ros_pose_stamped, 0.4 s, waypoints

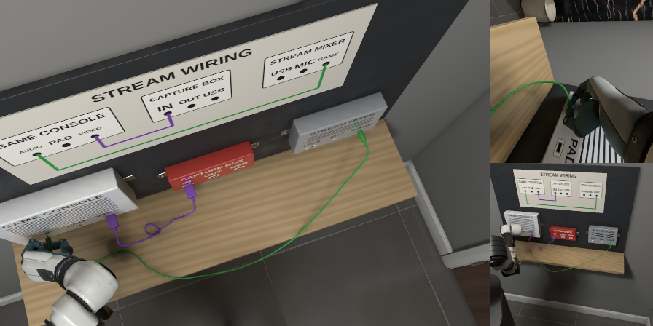R 684 -251 969, 67 -38 -64, 49 87 0, 1, tips 19 35 107, 19 56 108, 7 46 63, -10 43 55, -22 42 50. Base. Camera 272 -418 2037, 19 -22 -96, -76 -65 0
pose: {position: {x: 0.6838, y: -0.2506, z: 0.9687}, orientation: {x: 0.229, y: 0.876, z: -0.108, w: 0.410}}
gripper: {position: 0.0015}
thumb: {thumb_x: 0.0193, thumb_y: 0.0345, thumb_z: 0.1066}
index: {index_x: 0.0186, index_y: 0.0563, index_z: 0.1081}
middle: {middle_x: 0.0066, middle_y: 0.0456, middle_z: 0.0626}
ring: {ring_x: -0.0099, ring_y: 0.0430, ring_z: 0.0553}
little: {little_x: -0.0220, little_y: 0.0421, little_z: 0.0503}
base: {forward: 0.0000, left: 0.0000, turn_left: 0.000}

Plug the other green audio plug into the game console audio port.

pose: {position: {x: 0.6891, y: -0.2556, z: 0.9701}, orientation: {x: 0.229, y: 0.873, z: -0.109, w: 0.416}}
gripper: {position: 0.0000}
thumb: {thumb_x: 0.0207, thumb_y: 0.0557, thumb_z: 0.0933}
index: {index_x: 0.0229, index_y: 0.0367, index_z: 0.0944}
middle: {middle_x: 0.0066, middle_y: 0.0456, middle_z: 0.0627}
ring: {ring_x: -0.0100, ring_y: 0.0429, ring_z: 0.0551}
little: {little_x: -0.0216, little_y: 0.0421, little_z: 0.0509}
base: {forward: 0.0000, left: 0.0001, turn_left: 0.000}
